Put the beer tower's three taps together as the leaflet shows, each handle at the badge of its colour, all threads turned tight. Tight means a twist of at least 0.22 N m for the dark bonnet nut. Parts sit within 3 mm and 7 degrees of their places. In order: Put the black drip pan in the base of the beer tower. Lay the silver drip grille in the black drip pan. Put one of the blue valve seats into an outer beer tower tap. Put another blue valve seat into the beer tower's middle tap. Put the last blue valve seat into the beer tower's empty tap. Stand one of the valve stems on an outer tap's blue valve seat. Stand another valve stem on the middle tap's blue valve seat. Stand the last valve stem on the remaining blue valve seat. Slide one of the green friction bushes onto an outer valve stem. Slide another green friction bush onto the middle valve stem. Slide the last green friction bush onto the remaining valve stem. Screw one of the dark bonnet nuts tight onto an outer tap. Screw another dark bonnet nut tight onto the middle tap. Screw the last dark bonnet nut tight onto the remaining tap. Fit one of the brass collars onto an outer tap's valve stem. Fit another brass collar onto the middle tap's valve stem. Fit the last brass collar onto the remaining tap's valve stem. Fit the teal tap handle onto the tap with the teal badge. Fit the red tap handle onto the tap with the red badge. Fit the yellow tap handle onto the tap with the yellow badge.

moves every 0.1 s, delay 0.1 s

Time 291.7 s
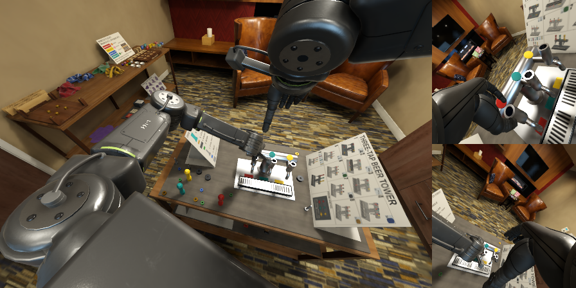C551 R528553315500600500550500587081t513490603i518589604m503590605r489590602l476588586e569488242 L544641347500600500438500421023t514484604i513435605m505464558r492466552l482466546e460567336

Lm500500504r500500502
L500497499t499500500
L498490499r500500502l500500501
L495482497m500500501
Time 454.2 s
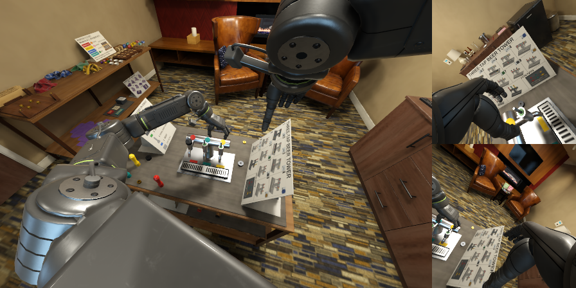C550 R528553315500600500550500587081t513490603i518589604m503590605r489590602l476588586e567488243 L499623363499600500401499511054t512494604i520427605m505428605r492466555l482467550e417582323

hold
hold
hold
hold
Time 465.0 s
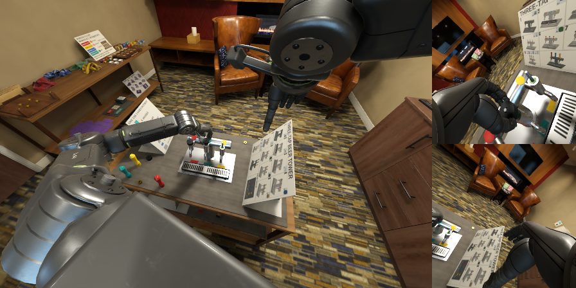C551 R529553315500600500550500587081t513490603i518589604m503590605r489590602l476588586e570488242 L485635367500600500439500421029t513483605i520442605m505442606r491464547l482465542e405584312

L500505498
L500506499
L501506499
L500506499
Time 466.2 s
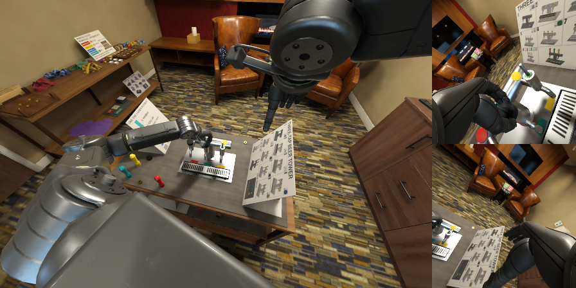C551 R529553315500600500550500587081t513490603i518589604m503590605r489590602l476588586e570488242 L485641367500600500439500421029t512483605i520442605m505442606r491464547l482465542e406586312

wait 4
Lt500492499i500503499m500504499
L501499499501501500500t500499500i500501500m500501500
Lt500501500i500499500m500499500
L502500500t500501500i500498500m500498500
L504500502500500500500t500501500i500497500m500497500
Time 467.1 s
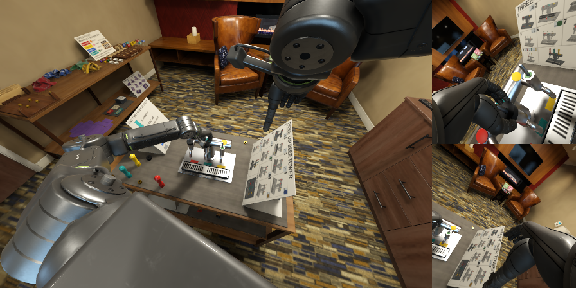C551 R529553315500600500550500587081t513490603i518589604m503590605r489590602l476588586e570488242 L485641368500600501439500421031t512486605i521442605m505441606r491464547l482465542e406586312

L505500505t500501500i500497500m500497500
L506500507t500505500i500491500m500491500r500501502l500501502
L506501508t501508499i500488500m500488499r500501503
L503501511r500502504l501502505
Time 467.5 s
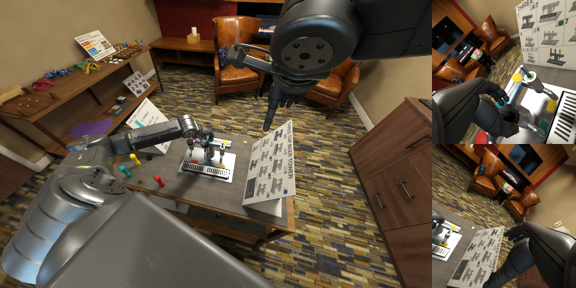C551 R529553315500600500550500587081t513490603i518589604m503590605r489590602l476588586e570489242 L487641370500600500439500421047t512495605i521435605m505434606r491465548l481465543e409588313

L500500513t500502500i499495500m500495500r500501505l501501503
L499499515t499498500m500499500
L502499515t497494500r500500503l500500501
L508499514t497491500l500500501
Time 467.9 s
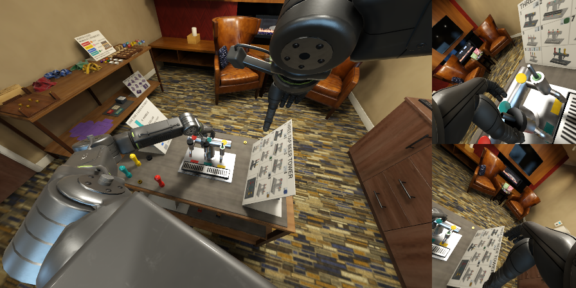C550 R529553315500600500550500587081t513490603i518589604m503590605r489590602l476588586e570489243 L487642375500600500439500421064t513504604i520428605m505427605r491466553l482467547e411588315

L514499510t501490500r500500502l500500501
L517499504t505490501l500500501
L518499497t508492501l500500501
L515499489t510495501l500500501
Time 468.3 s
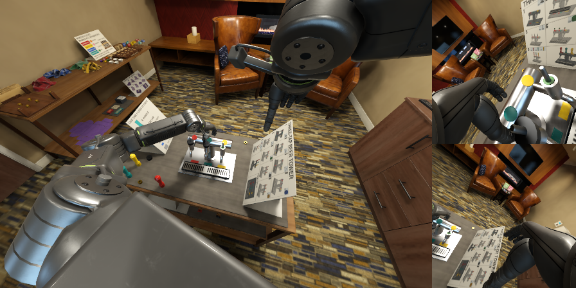C551 R529553315500600499550501587081t513490603i518589604m503590605r489590602l476588586e570488241 L491642378500600500438500421053t505493603i520428605m505428605r492466555l482467548e416590316

L510499484t511500501l500500501
L504500482t510505501
L498500482t507509500l501500501
L492501485t503510500
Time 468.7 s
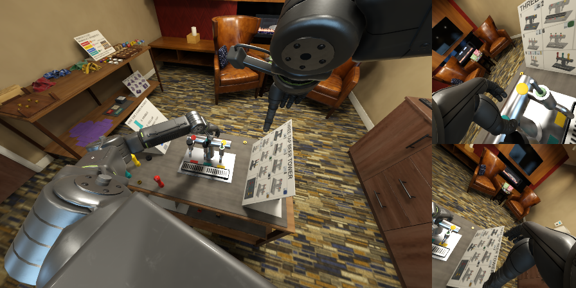C551 R529553315500600500550500587081t513490603i518589604m503590605r489590602l476588586e569488242 L493641374500600500439500421047t518487605i520428605m505428605r492466555l482467549e414591315

L488500489t498510500
L486500495t496508500
L486500500t495508500
L487500506t493505500
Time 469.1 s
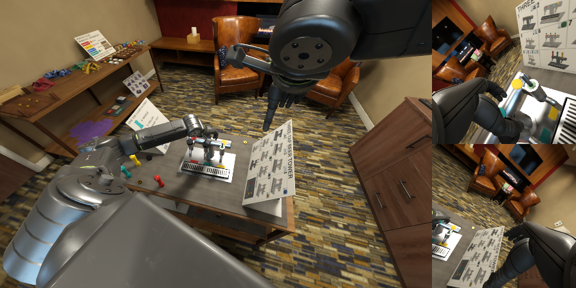C551 R529553315500600500550500587081t513490603i518589604m503590605r489590602l476588586e569488242 L490642371500600500439500421056t522497604i520428605m505428605r492466555l482467550e410589314

L489500510t492502500
L494499513t491498500
L500499515t490493500
L507499514t490490500
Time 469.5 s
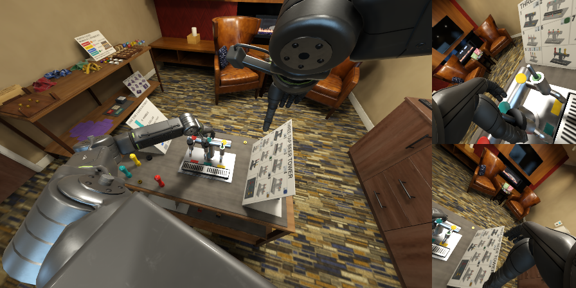C550 R529553315500600500550500587081t513490603i518589604m503590605r489590602l476588586e570489243 L487642375500600500439500421065t516506604i520428605m505428605r492466555l482467550e411589315

L514499511t494488500
L517499504t500489500
L517498497t505492500
L514498490t508494501
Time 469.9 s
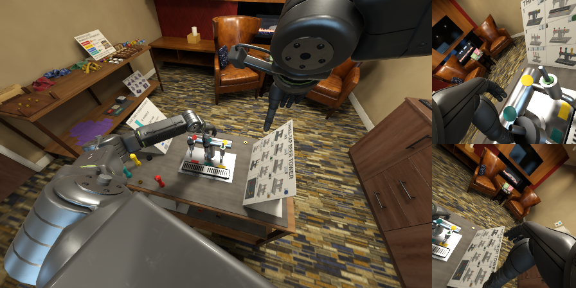C551 R529553315500600499550501587081t513490603i518589604m503590605r489590602l476588586e570488241 L490642378500600500438500421054t503494603i520428605m505428605r492466555l482467550e416591316

L511499485t510498501
L505500483t510503502
L499500482t511508502
L493501484t508512501
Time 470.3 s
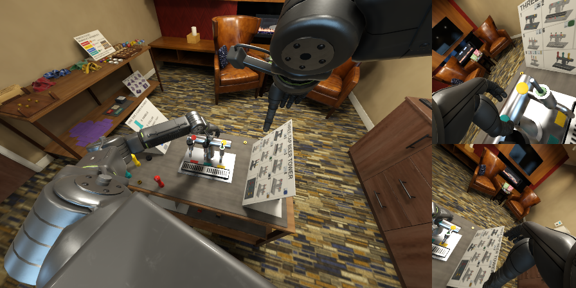C551 R529553315500600500550500587081t513490603i518589604m503590605r489590602l476588586e569488241 L493641374500600500438500421043t511483604i520428605m505428605r492466555l482467550e415591315

L488501488t504515500
L484501494t499515500
L483500500t496513500
L486500506
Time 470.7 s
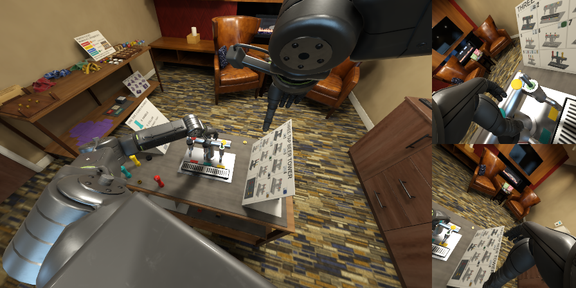C551 R529553315500600500550500587081t513490603i518589604m503590605r489590602l476588586e569488242 L490642371500600500439500421057t522497604i520428605m505428605r492466555l482467550e410590314

L490499510t494502500
L497499512t493498500
L502499513t492494500
L508499512t492490500
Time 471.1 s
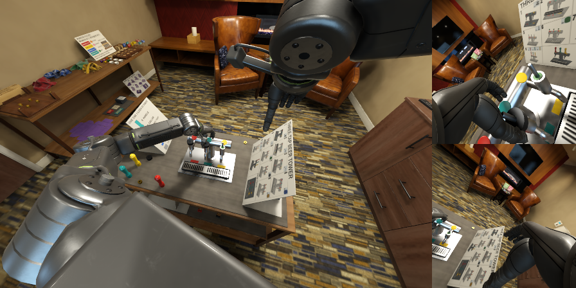C551 R529553315500600500550500587081t513490603i518589604m503590605r489590602l476588586e570489242 L487642375500600500439500421066t516507604i520428605m505428605r492466555l482467550e411589314

L513499510t496488500
L516499504t502489500
L517499498t506492501
L513498495t509495501
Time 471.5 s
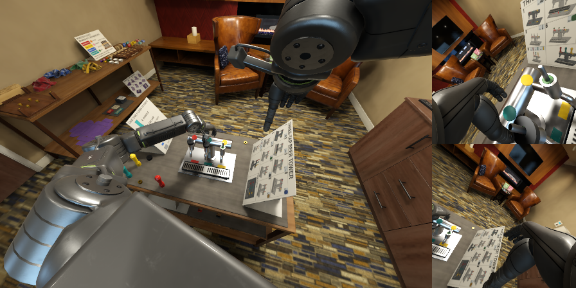C551 R529553315500600499550500587081t513490603i518589604m503590605r489590602l476588586e570488241 L490642378500600500438500421055t504495603i520428605m505428605r492466555l482467550e416591316

Lt510498501
Lt511502501
Lt509505501
Lt508508501
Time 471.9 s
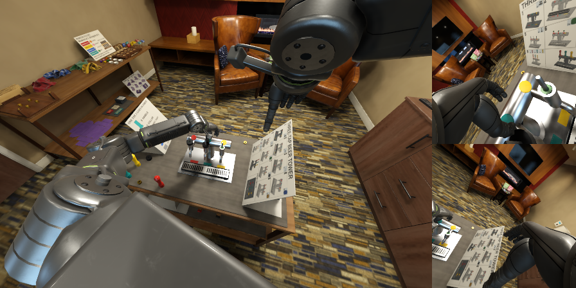C551 R529553315500600500550500587081t513490603i518589604m503590605r489590602l476588586e569488241 L492642377500600500438500421047t511487604i520428605m505428605r492466555l482467550e416591316

Lt506510500
Lt504511500
Lt502512500
Lt501513500
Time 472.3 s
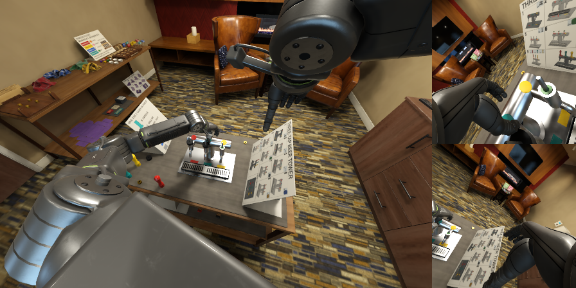C551 R529553315500600500550500587081t513490603i518589604m503590605r489590602l476588586e569488241 L492642377500600500439500421048t516488604i520428605m505428605r492466555l482467550e416591316

Lt500514499
L501501492t500515499
L503501487t499516498
L501501482t498517498
